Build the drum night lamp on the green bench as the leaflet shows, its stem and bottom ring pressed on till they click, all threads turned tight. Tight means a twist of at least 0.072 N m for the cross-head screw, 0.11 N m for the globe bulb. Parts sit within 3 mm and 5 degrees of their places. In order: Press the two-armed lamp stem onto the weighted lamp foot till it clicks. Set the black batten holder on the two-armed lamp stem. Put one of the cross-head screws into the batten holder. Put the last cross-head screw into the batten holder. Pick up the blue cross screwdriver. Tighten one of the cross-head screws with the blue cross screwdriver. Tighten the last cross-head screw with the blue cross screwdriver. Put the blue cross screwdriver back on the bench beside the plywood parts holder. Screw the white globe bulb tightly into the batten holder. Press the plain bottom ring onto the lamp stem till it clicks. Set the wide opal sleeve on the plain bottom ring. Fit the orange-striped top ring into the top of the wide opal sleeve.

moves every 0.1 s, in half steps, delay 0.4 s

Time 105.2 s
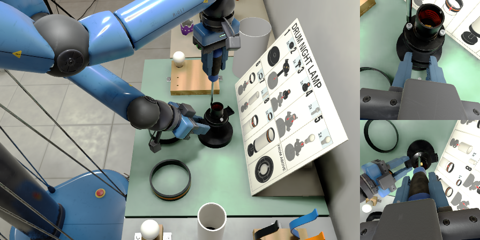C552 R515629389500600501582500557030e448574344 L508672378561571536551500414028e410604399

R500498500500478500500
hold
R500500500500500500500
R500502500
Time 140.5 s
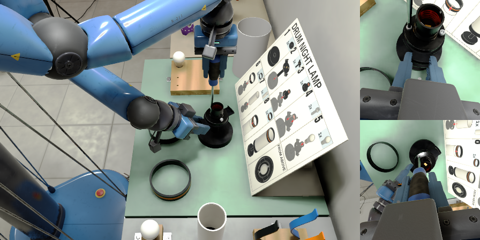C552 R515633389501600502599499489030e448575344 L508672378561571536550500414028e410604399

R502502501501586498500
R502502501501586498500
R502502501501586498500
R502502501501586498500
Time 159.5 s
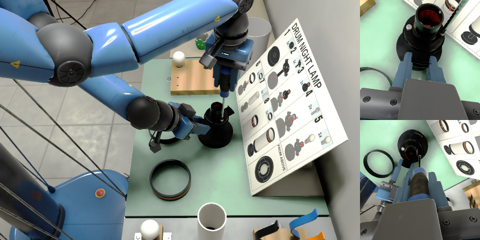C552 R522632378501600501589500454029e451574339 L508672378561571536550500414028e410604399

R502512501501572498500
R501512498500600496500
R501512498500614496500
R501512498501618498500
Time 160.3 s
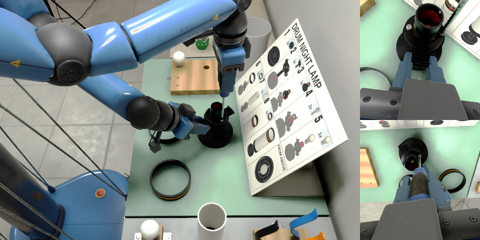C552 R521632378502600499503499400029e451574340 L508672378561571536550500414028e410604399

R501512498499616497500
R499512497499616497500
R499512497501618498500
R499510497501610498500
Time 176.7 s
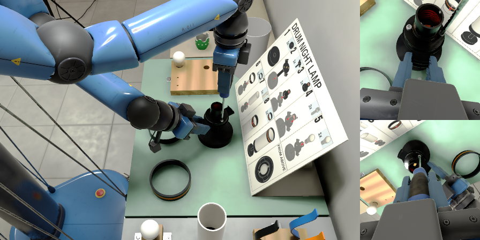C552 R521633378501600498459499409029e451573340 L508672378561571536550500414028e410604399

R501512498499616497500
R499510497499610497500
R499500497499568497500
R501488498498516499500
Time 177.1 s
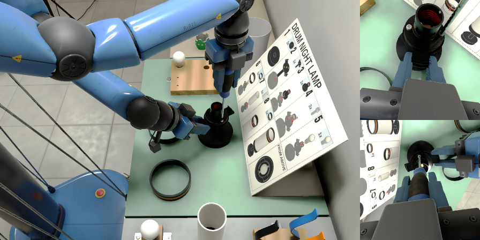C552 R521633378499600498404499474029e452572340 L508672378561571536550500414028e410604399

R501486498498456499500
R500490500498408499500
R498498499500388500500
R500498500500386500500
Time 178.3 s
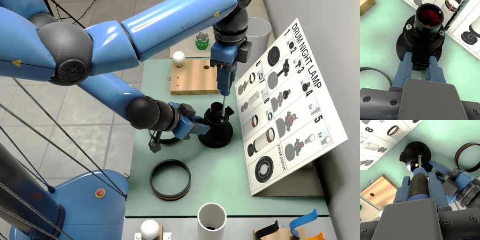C552 R522631378502600498465499406029e451574340 L508672378561571536550500414028e410604399

R500498500500384500500
R500498500500384500500
R499498502500384500500
R497498501500384500500
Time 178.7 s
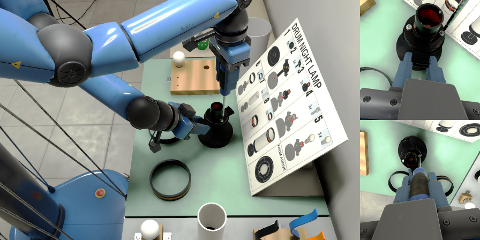C552 R522631378502600500551499414029e451575339 L508672378561571536550500414028e410604399

R498498499500386500500
R500498500500384500500
R500498500500384500500
R498498499500384500500
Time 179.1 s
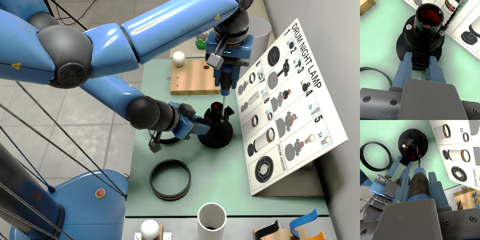C552 R522630378501600502599499486029e451575339 L508672378561571536550500414028e410604399

R498500499500384500500
R500500500500394500500
R500498500500434500500
R499498502500478500500
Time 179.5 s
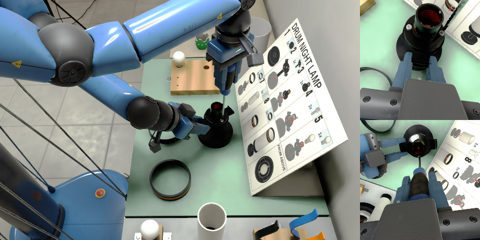C552 R522630378499600502574499568029e452574339 L508672378561571536550500414028e410604399

R497498501500496500500
hold
R500500500
hold
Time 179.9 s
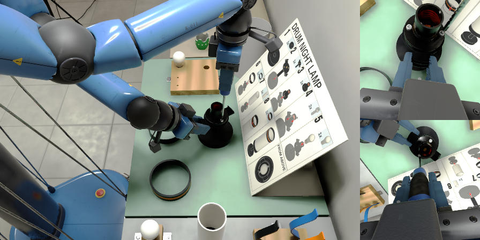C552 R521630378498600501520499598029e452573339 L508672378561571536550500414028e410604399

hold
R500514500
R500528500500508500500
R500520500500548500500
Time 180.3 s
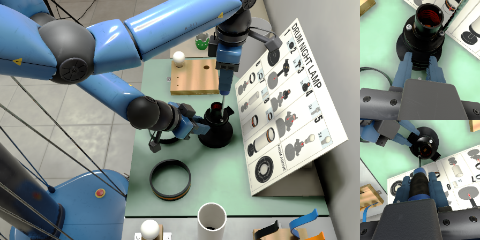C552 R521630378498600501520499598029e452573339 L508672378561571536550500414028e410604399

R498512499500592500500
R498512499501612498500
R500512500500612500500
R500512500500584500500
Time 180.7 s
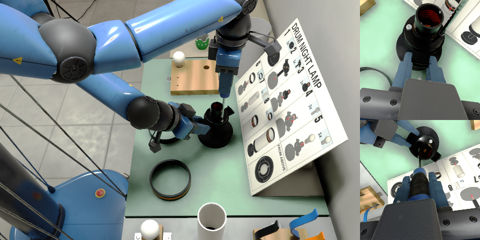C552 R522633378498600501527500596029e452573339 L508672378561571536550500414028e410604399

R500512500500556500500
R500512500500542500500
R500512500501540498500
R500512500501540498500
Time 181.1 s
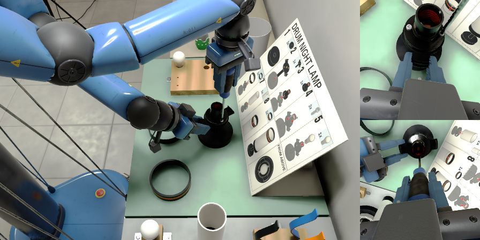C552 R522633378499600502587500549029e452574339 L508672378561571536550500414028e410604399

R500512500501544498500
R500512500501572498500
R500512500501602498500
R501512498501614498500
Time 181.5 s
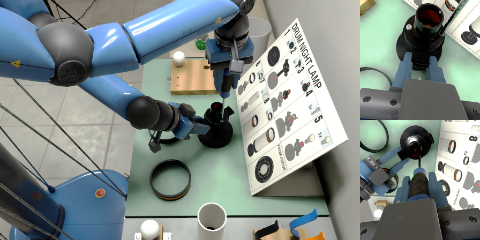C552 R521633378500600502598500517029e451574339 L508672378561571536550500414028e410604399

R501512498501616498500
R501512498501618498500
R500512500499618497500
R500512500499616497500
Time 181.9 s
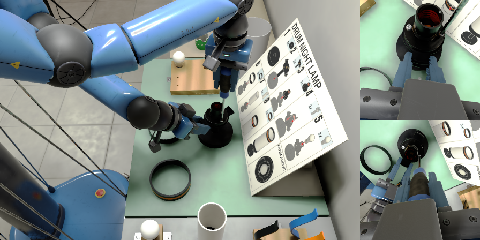C552 R521633378501600501591499458029e451574339 L508672378561571536550500414028e410604399

R501512498501618498500
R501512498501618498500
R501512498499616497500
R501512498499604497500
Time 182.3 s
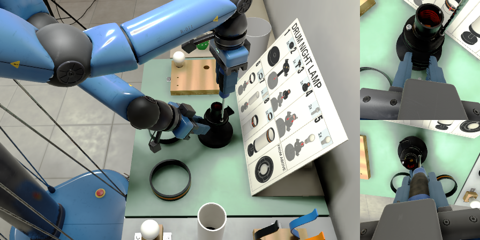C552 R521633378502600499524499403029e451574339 L508672378561571536550500414028e410604399

R501512498499594497500
R502512496499590497500
R502512496499590497500
R502512496499590497500
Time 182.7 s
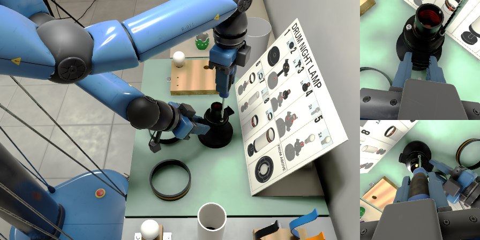C552 R521633378501600498442499419029e451573340 L508672378561571536550500414028e410604399

R501512498499590497500
R501512498499590497500
R499512497499584497500
R500512496501556498500
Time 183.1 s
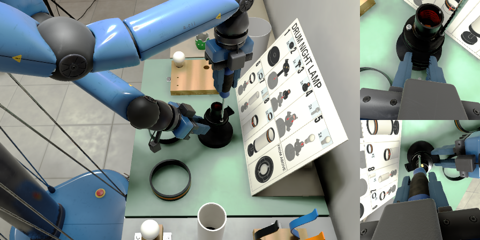C552 R521633378499600498404499472029e452572340 L508672378561571536550500414028e410604399

hold
R501512498498508499500
hold
hold
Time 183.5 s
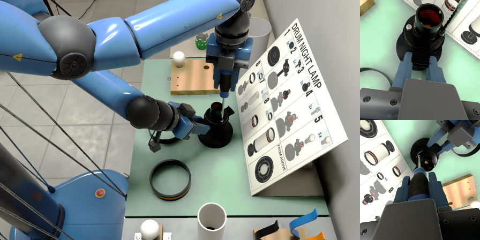C552 R521633378499600498405499531029e452572340 L508672378561571535550500413028e410604399

hold
L500500500500498500522
hold
hold
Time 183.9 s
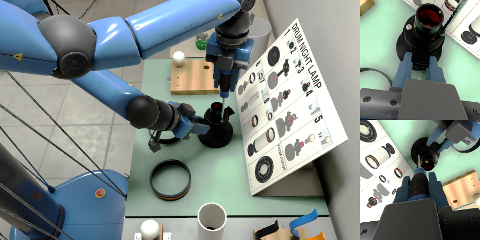C552 R521633378498600498406499534029e453572340 L508672378562571535550500413028e410604399

hold
hold
L503500499
R499500497 L494492495
R499478497 L480476487
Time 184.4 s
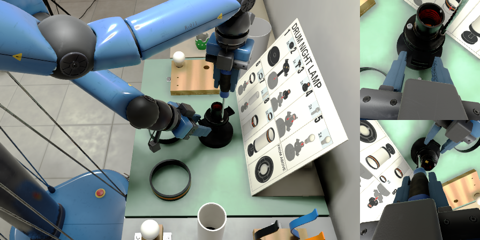C552 R521633378499600498407499536029e453572340 L508672378561570536550500413050e410604399

R499456497 L469464482
R498446499 L464460479
R489454503504490502500 L456456489500504504500
R478466507509474505500 L445454505501510516500
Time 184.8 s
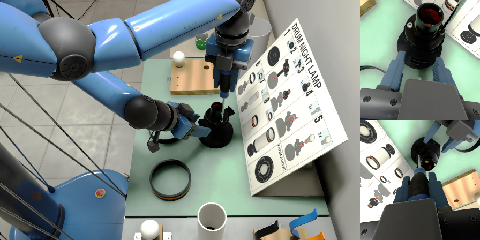C552 R521632378499600498407499536029e452572340 L507671377561571536550500414050e409604399

R471484512517456507500 L437456530500520527500
R469502516526440507500 L432460553496532538500
R467514516531430505500 L429462567493538544500
R462518516533426501500 L427462570493542544500
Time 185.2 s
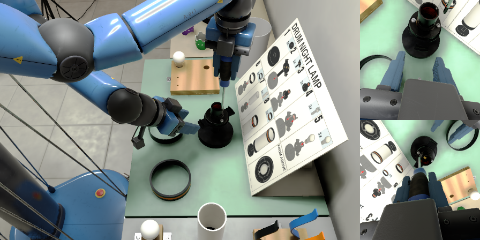C552 R520622378498600500405498531029e452573340 L498661374560572534548502412050e403606402

R459520517536428496500 L426462568490542540500
R458522516538428493500 L425462567490544537500
R459522515539430491500 L434466558488540532500
R460522515540432487500 L450472544490530524500
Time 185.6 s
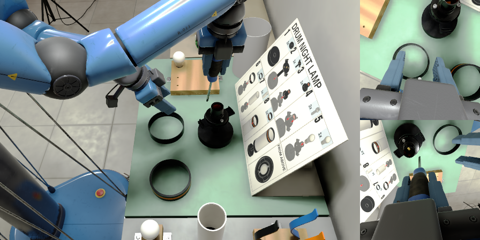C552 R513623382490598517402493483029e449578336 L483652386543588518523509403050e390608413

R462522516541432481500 L469484529494520515500
R465524516543434477500 L486494513
R466526514544438476500
R466526514545440474500
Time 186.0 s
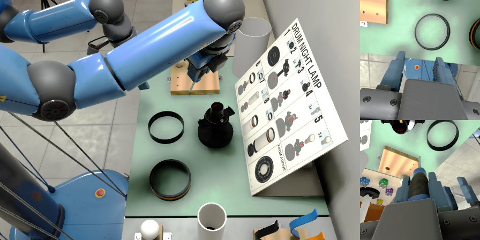C552 R504628385482591537425512435029e443585331 L468644399522598500491502400050e380607415

R461542514547442470500
R453572516550444465500
R453584516547452466500
R464576513538464470500
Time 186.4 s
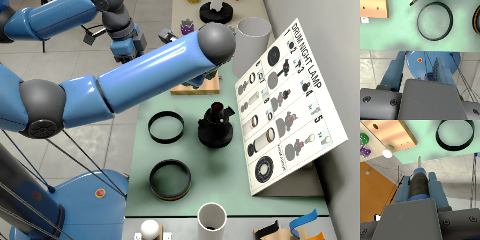C552 R496634389474579555469547417029e438591326 L465643402517598497484500401050e379607415

R478552507524478479500 L509502505495516497505
R492522503509490491500 L523504508483546493500
L532504512479564489500
R500498500 L534504513478568482500
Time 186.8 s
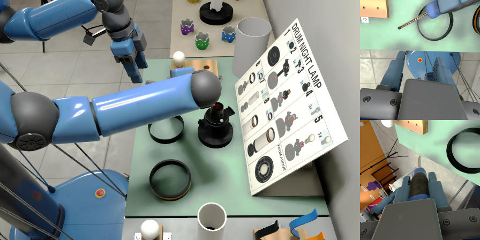C552 R486649393467564569514576437029e433594323 L465643401517598497485500401050e379607415

L533502510478568477500
L529502506478568473500
R500500500502500501500 L527506505482560470500
L531512505484548474500
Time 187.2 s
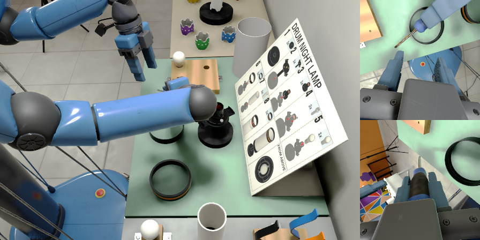C552 R485654393466561571524579443029e433594323 L470643403519596479451491414055e381607413

L530526495490532481500
L523544478496514491500
L515552467
R498498499 L511546470
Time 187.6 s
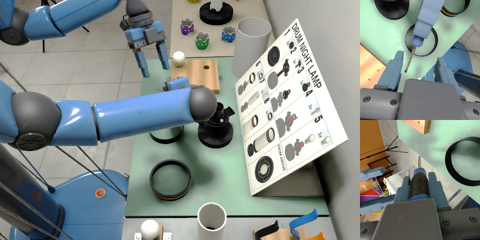C552 R485654393466561572523579444029e433594323 L477645405521586454415493448055e387608413

L508536477
L506524485
L503514490500500500460
L502506496500500500460
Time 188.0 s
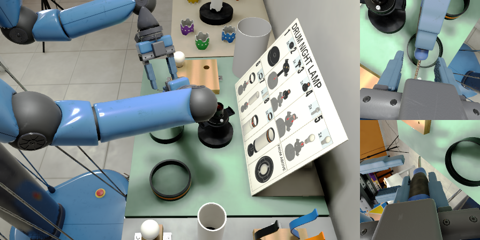C552 R485654393466561572523579444029e433594323 L482654400521583449410497457055e391608414

L500502500500500500460
hold
L498500499500500500460
L498500499500500500464
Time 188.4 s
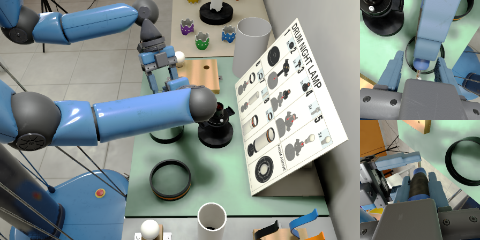C552 R485654393466561572523579444029e433594323 L483659397521583449410497457055e392608414

hold
hold
hold
R498498499500498500529
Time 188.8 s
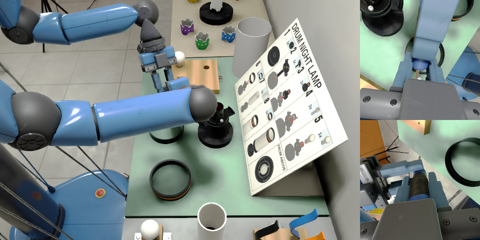C552 R485654393467561572523579444029e433594323 L483660397521583449410497457027e392608414

hold
L502498501
hold
hold
R500500500500500500500
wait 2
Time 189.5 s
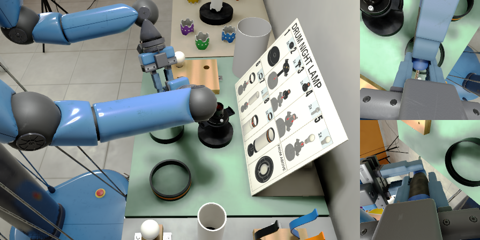C552 R485654393466561572524579444036e433594323 L483660397521583449410497457026e392608414

R506486485
R519466460
R527452444
R527448440
R525468448498502490492 L493506514507504499500
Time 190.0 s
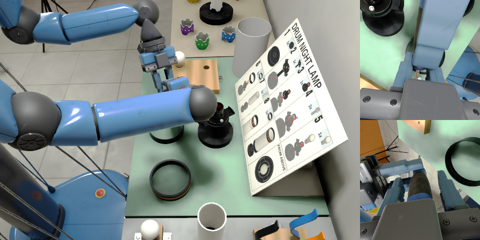C552 R485654393466561572524579444058e433594323 L483660397521583449410497457026e392608414

R521500464495508475500 L481520544521512499500
R516524481490514459500 L471530573530518502500
R514534489486516445500 L465534590535524502500
R514536491482516439500 L462536595538526504500
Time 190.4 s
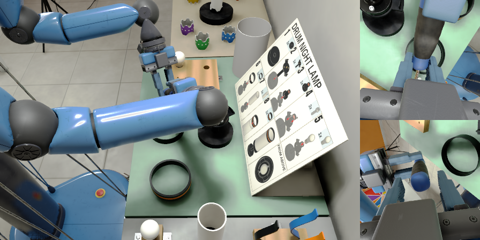C552 R490644382466561572524579444058e434595318 L483660397521583449410497457026e392608414

R512536490479518437500 L461538597539528507500
R513538489475518440500 L461538597538530509500
R515540488472518441500 L461538597537530510500
R514538487471516442500 L468542583533526510500
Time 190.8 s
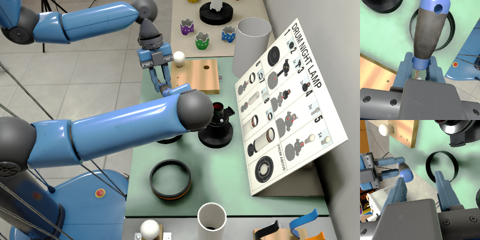C552 R494648377493572569540565435050e421601314 L478666411515592464405504470026e391608414

R512536486469516448500 L478548559523516508500
R509524491476514460500 L487550534512508504500
R503510499490506481500 L494546515504504500500
L498538504
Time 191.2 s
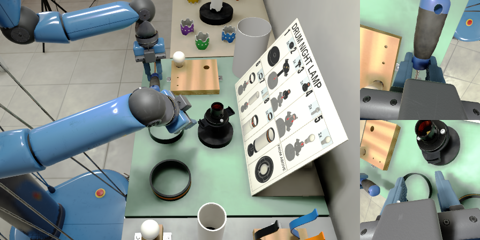C552 R497656374536577552553529420050e403606311 L469674432504599489400503493026e391608414

L501526498
R500500500500500500500 L501516498
L500510500
R498500499 L500506500
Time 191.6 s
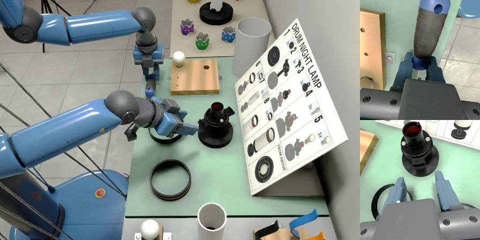C552 R499662372561571535550500413050e396607310 L466685441500600500400500502026e393608415

hold
R500500500
hold
hold
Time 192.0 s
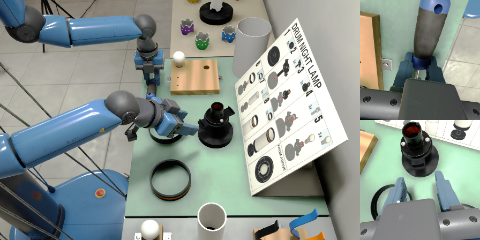C552 R499662372562571535550500413050e396607310 L466690441501600500400501502026e394608415

hold
L500500500
hold
hold
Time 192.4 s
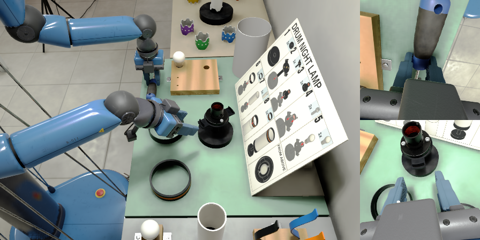C552 R499662372561571535550500413050e396607310 L466690441501600500400501502026e394608415

hold
L500500500500500500524
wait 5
L500496500
L500472500
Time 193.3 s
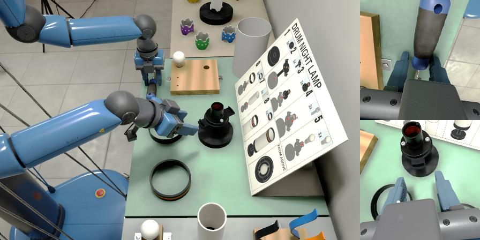C552 R499662372561571535550500413050e396607310 L466690441500600500400500502045e394608415

L500440500500498500516
L504428505500488500500
L511432508500476500500
L519442515500456500500
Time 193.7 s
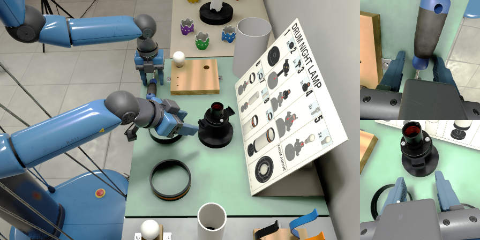C552 R499662372561571535550500413050e396607310 L466689441501600500400501502050e394608415

L523454516499436502500
R501500503 L526460520499428502500
L529460522500426500500
L531466523500426500500
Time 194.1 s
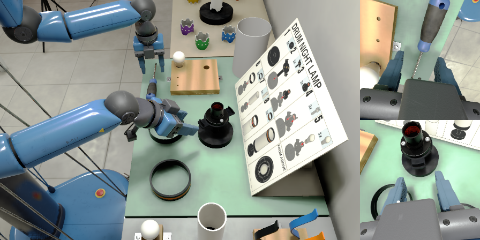C552 R499662372561571535550500413050e396607310 L468674442501600500401501488062e392608414

L531474523499426502500
L531484523500426500500
L529492522500426500500
L526498520500426500500
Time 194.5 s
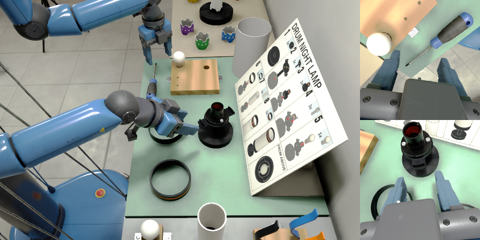C552 R499662372561571535550500413050e396607310 L474665447501600500422501437066e398607417

L524504519500426500500
L526508520500426500500
L527510521500426500500
L527512518500426500500
